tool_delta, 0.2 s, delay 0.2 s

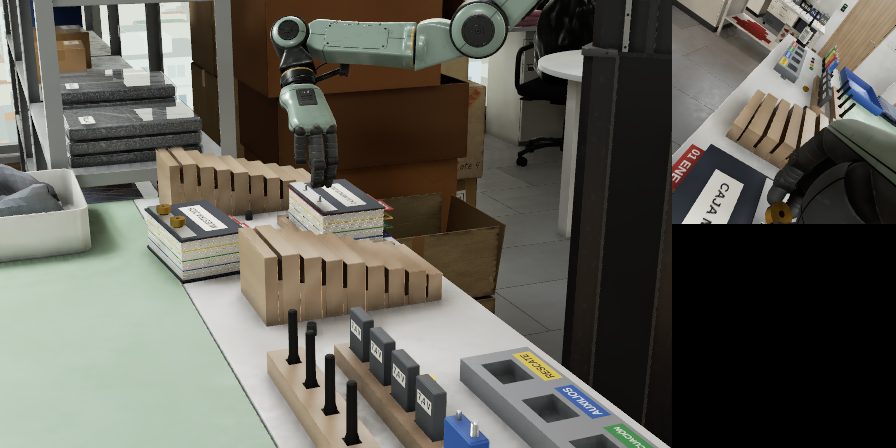R -33 448 1661, 1 100 0, 23 0 -97, 14, tips 19 39 148, 31 72 150, 7 73 150, -13 52 68. Base. Camera 583, 0 31 95, 100 1 0

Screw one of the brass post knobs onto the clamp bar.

R499500516500499500486t503523492i497486494m500489496r500500500 B500500500
